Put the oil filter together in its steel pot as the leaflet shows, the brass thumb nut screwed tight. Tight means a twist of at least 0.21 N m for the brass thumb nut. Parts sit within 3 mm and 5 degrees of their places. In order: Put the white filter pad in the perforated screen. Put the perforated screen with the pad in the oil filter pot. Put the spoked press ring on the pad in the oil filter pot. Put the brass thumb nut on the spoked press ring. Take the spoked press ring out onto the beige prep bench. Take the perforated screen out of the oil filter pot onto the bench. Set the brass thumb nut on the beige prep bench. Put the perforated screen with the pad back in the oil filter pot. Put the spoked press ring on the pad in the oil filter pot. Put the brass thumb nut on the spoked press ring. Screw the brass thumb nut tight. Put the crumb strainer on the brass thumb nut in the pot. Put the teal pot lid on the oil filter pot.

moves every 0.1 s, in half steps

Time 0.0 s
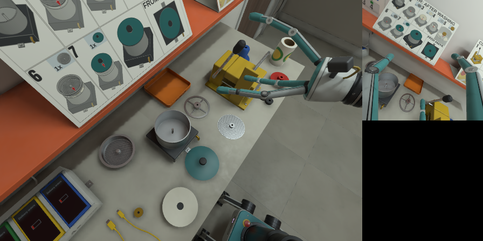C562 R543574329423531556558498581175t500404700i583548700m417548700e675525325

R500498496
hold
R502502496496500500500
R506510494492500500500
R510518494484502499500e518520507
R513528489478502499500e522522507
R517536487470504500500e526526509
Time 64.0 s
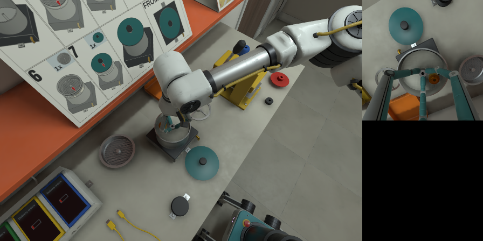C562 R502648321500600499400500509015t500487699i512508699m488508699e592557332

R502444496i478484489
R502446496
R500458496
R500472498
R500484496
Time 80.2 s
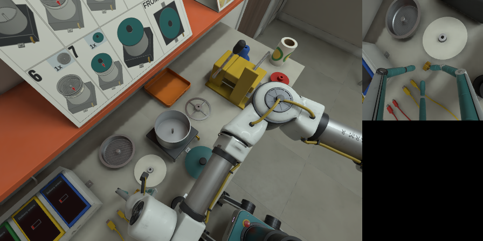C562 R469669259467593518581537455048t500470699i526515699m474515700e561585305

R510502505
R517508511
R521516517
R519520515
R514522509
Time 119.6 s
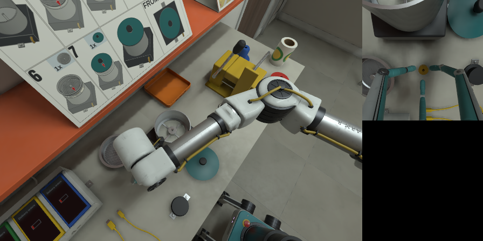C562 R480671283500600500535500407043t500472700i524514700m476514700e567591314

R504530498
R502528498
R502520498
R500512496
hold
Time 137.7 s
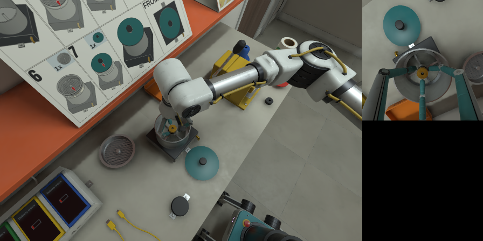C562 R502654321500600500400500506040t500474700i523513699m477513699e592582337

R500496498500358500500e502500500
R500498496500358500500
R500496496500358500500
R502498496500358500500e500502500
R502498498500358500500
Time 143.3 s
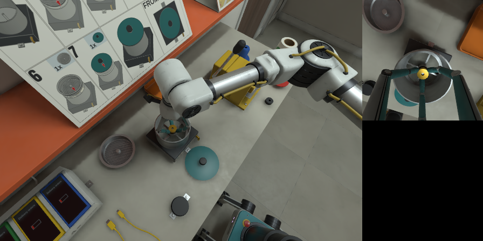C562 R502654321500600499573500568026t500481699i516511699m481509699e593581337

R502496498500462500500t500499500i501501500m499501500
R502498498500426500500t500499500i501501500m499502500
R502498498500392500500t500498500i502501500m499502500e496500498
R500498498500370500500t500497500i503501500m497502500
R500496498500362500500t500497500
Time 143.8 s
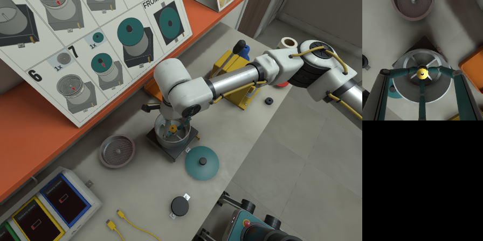C562 R502654321500600499525500597034t500477699i519513699m478511699e593581337

R500498496500360500500i502501500e498504498
R502498496500358500500t500499500i502500500m500501500
R502498496500358502500t500499500i502500500
R502496496500358502500t500498500e498502500
R500498498500358500500m500501500
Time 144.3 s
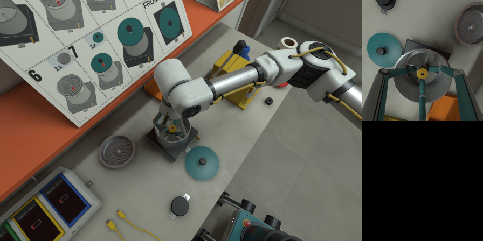C562 R502654321500600500430500571039t500475699i522514699m477512699e593582337

R500496498500358500500
R500498496500358500500e496502498
R502498496500358500500i501499500
R502498498500358500500
R502496498500358500500e500502500
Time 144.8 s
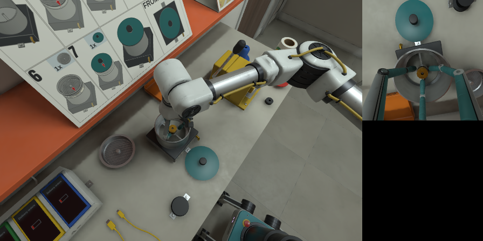C562 R502654321500600500403500475040t500474699i523513699m477513700e593582337

R500498498500358500500
R500496498500358500500
R500498496500358500500e498500498
R500498496500358502500
R502498496500358502500
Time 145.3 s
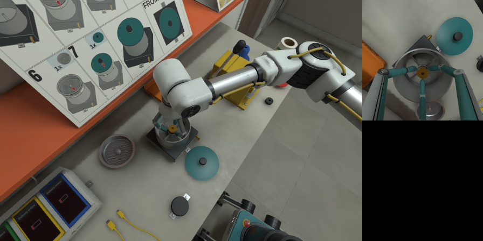C562 R502654321500600500473500404040t500474699i523513699m477513700e592582337

R502496498500358502500e502502502
R502498498502358500500
R500496498502358500500
R500498496502358500500e502502500
R502496498500358500500
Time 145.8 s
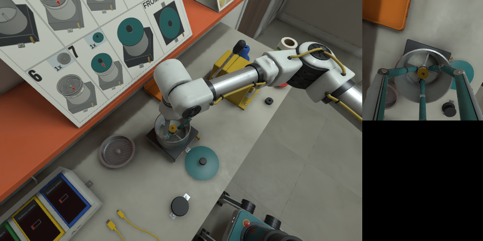C562 R502654321500600500570500428040t500474699i523513699m477513700e593583337

R502498498500358500500
R502496498500362500500t500501500i498499500m502499500e500502500
R500498496500382500500t500507500i493496500m507496500
R500498496500408500500t500511500i491495500m509495500
R500498496500446500500t500503500i495498499m505497499
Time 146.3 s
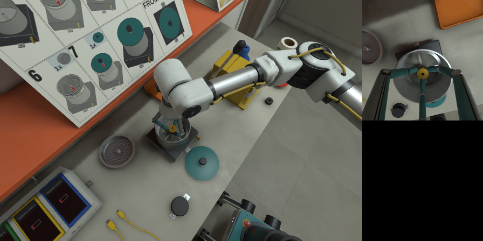C562 R502654321500600500599500513028t500480699i518510700m481510700e593583337

R502498498500482500500t500505498i490494496m511494496
R502498498500516500500t500510496i484489493m519491493
R500498498500544500500t500512496i484488494m519492493
R500498498500578500500t500511496i484490494e500496500
R500498498500608500500m517491493
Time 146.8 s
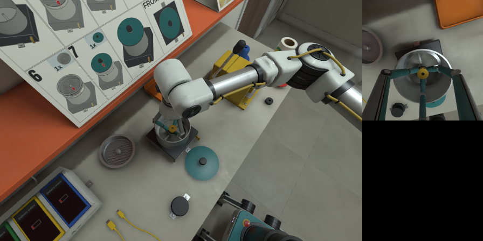C562 R502654321500600500600500502026t500482698i518509699m483510699e593583337

R500496498500628500500i482491494m516489494
R500496498502634500500
R500496498502636500500e498500498
R500496498502636500500
R500496498500636500500
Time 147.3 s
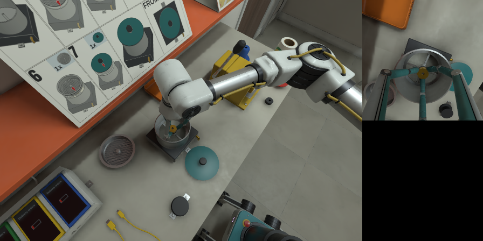C562 R502654321500600500559500419026t500481698i518509699m483510699e593583337

R500498498500636500500e502498500
R500498496500636500500
R500496496502636500500i481492493
R500496496502636500500e502500500
R500496498500636500500
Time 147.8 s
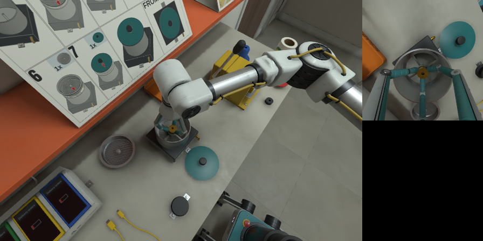C562 R502654321500600500464500407026t500481698i518509699m484509699e592582337

R500496498500636500500
R500496498500636500500e502498500
R500496496502636500500
R500496496502636500500
R500498496500636500500e500500500
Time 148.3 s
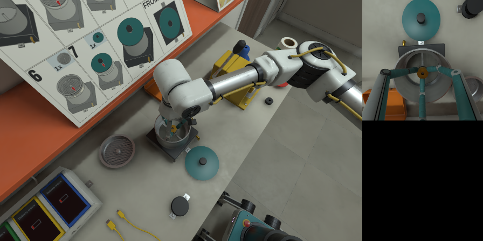C562 R502654321501600500402501480026t500480698i517509699m483509699e592582337

R500498498500636500500
R500496498500636500500
R500496498502636500500e502500500
R500496498502636500500
R500496496500636500500
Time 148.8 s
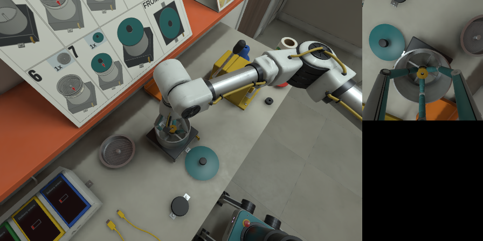C562 R502655321501600500430500572026t500480698i517509698m483508699e592582337

R500496496500636500500e500498500
R500496498500636502500
R500496498502636500500i484492495m517492494
R500496498500636500500e500498500
R500498498500636500500
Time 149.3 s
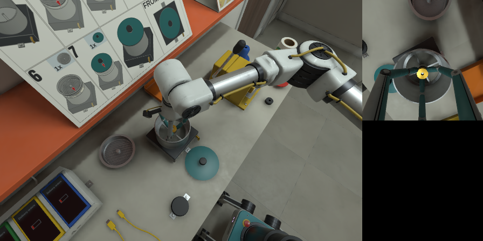C562 R502655321500600500522500597026t500480698i517509699m483509699e592582337

R500496498500630502500
R500498496502592500500
R500496498500550500500
hold
R500496498
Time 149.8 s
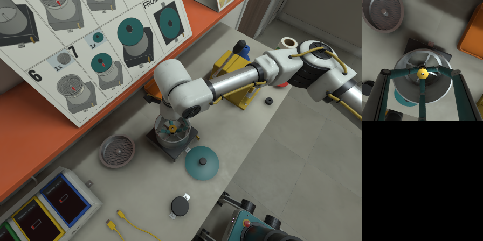C562 R502655321500600500574500567026t500481698i517509699m483509699e593582337

hold
Rt500508498i487494495m513493495
R500496498500496500500t500503500i496498499m504497499
R500496498500490500500t500499500i501500500m499500500
R500498498500478500500t500499500i501500500m499501500
R500498498500462500500t500498500i502501500m499501500
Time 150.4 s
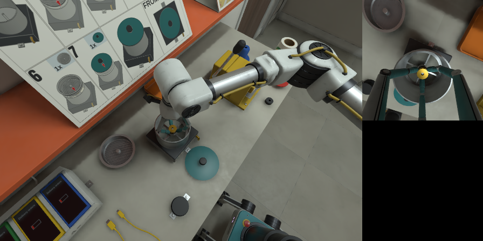C562 R502654321500600499571500570030t500479698i518510699m480510700e593582337

R502498496500426500500t500498500i502501500m499501500e500498500
R502498496500394502500t500498500i502501500m499501500
R502498496500370502500t500499500
R502498498500362500500i502501500m499501500e502502500
R502498498502358500500t500499500i502502500m498502499
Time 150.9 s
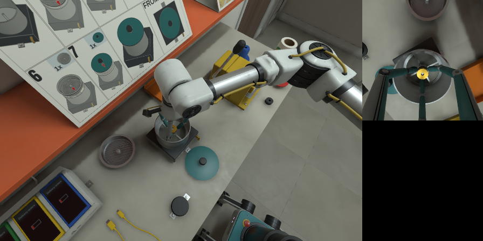C562 R502655321500600499505501600034t500477698i521511699m479511700e593582337

R500496498502358500500t500498501m499502500
R500496496500358500500t500497501i501501500e496502498
R500498498500358500500
R500498498500358500500
R502498498500358500500e500502500
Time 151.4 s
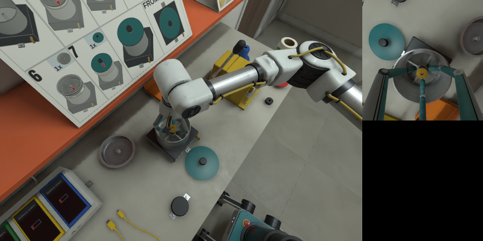C562 R502655321500600500416500555039t500474699i522513699m478513700e593582337

R502496496500358500500
R502496496500358500500
R500498496500358500500e498502498
R500498498500358500500
R500498498500358500500
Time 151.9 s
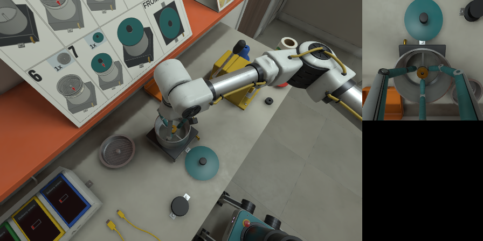C562 R502655321500600500411500455039t500474699i522513699m478513700e593582337

R502498496502358500500e500502500
R502498496502358500500
R502496498500358500500
R502496498500358500500e500502500
R502498498500358500500
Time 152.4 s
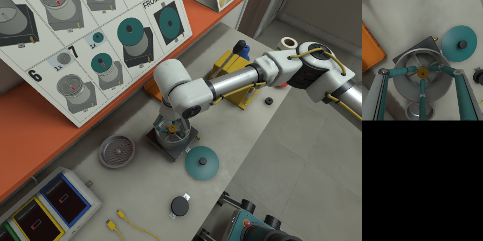C562 R502654321500600500494500400039t500474699i522513699m478513700e593583337

R502498496500358500500
R500498496500358500500e500502500
R500498498500358500500
R500498498500358500500
R502496498500360502500e498500500
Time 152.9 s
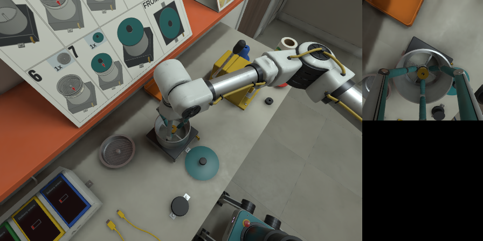C562 R502655321500600500583500444039t500474699i522513699m478513700e592583337

R502496498500362502500t500502500i498499500m503498500
R502496498500382502500t500508500i493496500m507496500
R500498496500408500500t500501500i498499500m502499499
R500498496500446500500t500507498i490494497m510494497
R500498496500482500500t500513496i483490494m518490493
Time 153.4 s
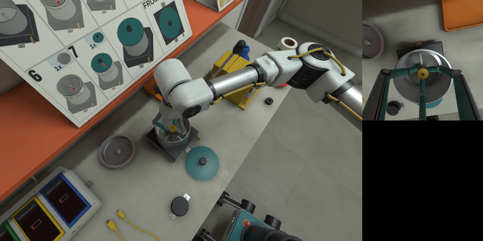C562 R502654321500600499598500521029t500479699i518511699m481510699e593583337

R502498498500516500500t500518494i477487491m524486491
R500498498502544500500t500512496i482489493m520490493e502496500
R500496498502578500500i481489493m520489493
R500496498502608500500t500512496m520489492
R500496498500628500500i480490492m520488492e500500500
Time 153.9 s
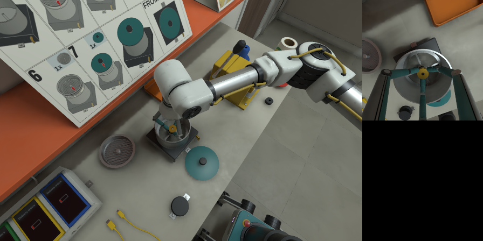C562 R502655321500600500599500485026t500482698i517509699m483510699e593583337

R500498498500636500500t500513496i479489492m520487492
R502496498500638500500i478489492
R502496498500638500500t500514495i478489491m521487491e500500500
R500496496500638500500i477489491m522487491
R500496496500638500500
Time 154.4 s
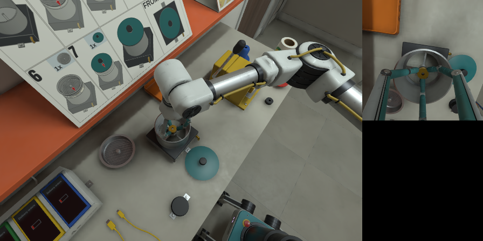C562 R502655321500600500540500408025t500482698i517510699m483510699e593583337

R500496496500638500500t500515495i476488490m523486490e496498498
R500496496500638500500i475488490
R500496496502638500500
R500496496502638500500i475489490e498500498
R500496496500638500500
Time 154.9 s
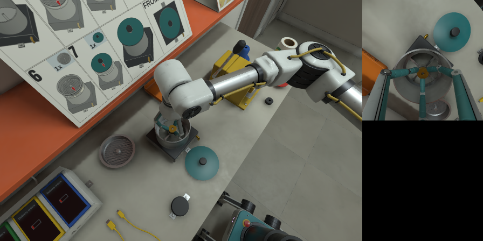C562 R502655321500600500444500417025t500481698i517509699m484509698e593583337

R500496496500638500500
R500496498500638500500e496500498
R500496498500638500500
R500496498500638500500
R500496498500638500500e500498500
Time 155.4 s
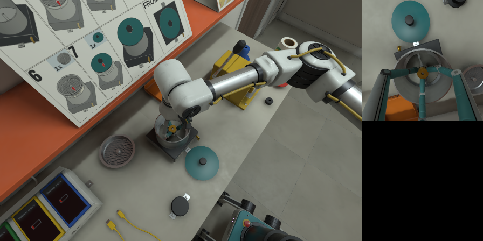C562 R502655321500600500400500504025t500481698i517509698m483509698e593583337

R500496498502636500500
R498496498502636500500
R498496498502638500500e502498500
R500496498500638502500
R500496498500638502500
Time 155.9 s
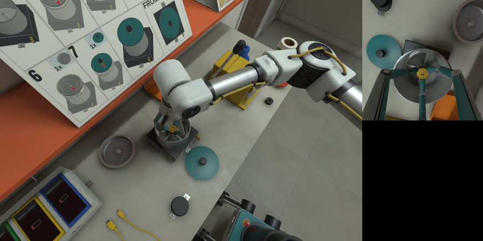C562 R502655321501600500450500587025t500481698i517509698m483509698e592582337

R500496498500636500500e500500500
R498496498500624500500i475492491m522486491
R498496498500610500500
R498496498502590500500i473495491m520482491
R500498500502574500500m519479490e500498500
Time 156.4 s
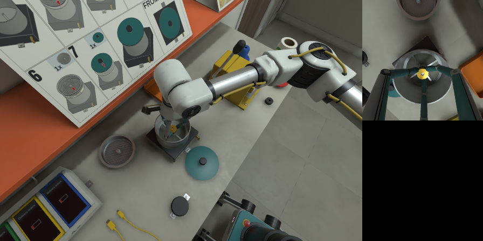C562 R502655321500600499534501594025t500481698i517504698m486515699e593582337

R502496498502556500500i473500491m518476490
R502496498500544500500i473503491m516473490
R502496498500528500500i472505492m515471490
Ri471506491m514470489
Ri471507491m514469489
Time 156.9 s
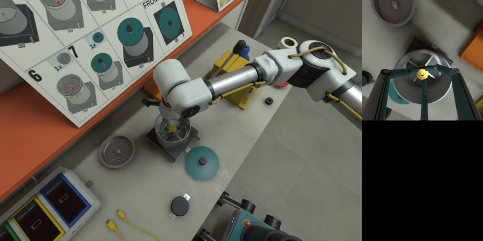C562 R502655321500600500560500580025t500481698i517503698m486515699e592581337

Rt501516495i471508491m514468489
hold
Rt501512496i482499494m516481492
Rt500504499i493501498m504492498
Rt500499500i501500500m500501500
Rt500499500i501501500m499500500
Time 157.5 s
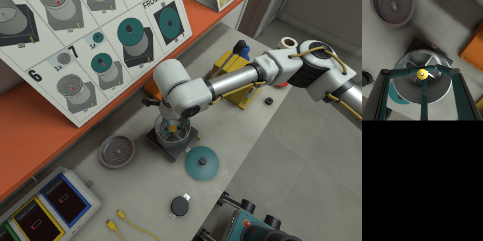C562 R502655321500600500560500580027t500480698i518503698m485516699e592581337

R502496496t500498500i501502500m498500500
Rt500498500i501502500m497500500
Rt500498500i501502500m497501500
Rt500499500i500502500
Ri501501500
